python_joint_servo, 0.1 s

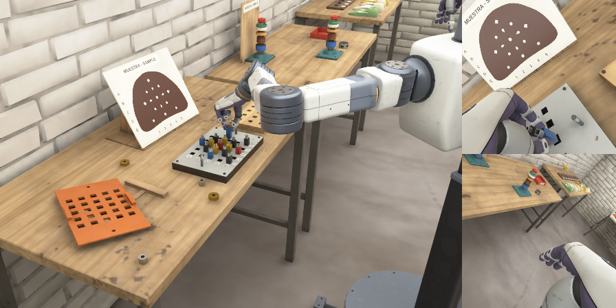R joints 119 75 -74 128 -94 113 -105, 398 -340 328, 0 0 -100, 88 -48 0, 96, tips 15 -12 123, 21 106 124, 4 106 125, -13 107 122, -28 104 102. L joints 93 94 -100 119 52 -69 70, 457 500 75, 0 0 -100, -80 -60 0, 2, tips 15 -35 124, 16 -60 126, 6 -45 63, -10 -42 56, -22 -42 51. Torso joints 656. Base. Camera -732 1107 726, 77 -40 -49, -46 -89 0
right.servo_j([2.077, 1.302, -1.292, 2.240, -1.646, 1.973, -1.841])
right.gripper.move(0.096)
right.move_thumb(0.015, -0.012, 0.123)
right.move_index(0.021, 0.106, 0.124)
right.move_middle(0.004, 0.106, 0.125)
right.move_ring(-0.013, 0.107, 0.122)
right.move_little(-0.028, 0.104, 0.102)
left.servo_j([1.621, 1.635, -1.737, 2.069, 0.905, -1.203, 1.226])
left.gripper.move(0.002)
left.move_thumb(0.015, -0.035, 0.124)
left.move_index(0.016, -0.060, 0.126)
left.move_middle(0.006, -0.045, 0.063)
left.move_ring(-0.010, -0.042, 0.056)
left.move_little(-0.022, -0.042, 0.051)
torso.move(0.656)
base.move(0.000, 0.000, 0.000)

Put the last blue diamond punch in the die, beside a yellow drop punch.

right.servo_j([2.078, 1.302, -1.291, 2.242, -1.645, 1.973, -1.841])
left.servo_j([1.614, 1.641, -1.744, 2.082, 0.873, -1.191, 1.247])
left.gripper.move(0.000)
left.move_thumb(0.016, -0.045, 0.121)
left.move_index(0.018, -0.051, 0.123)
left.move_little(-0.021, -0.041, 0.051)
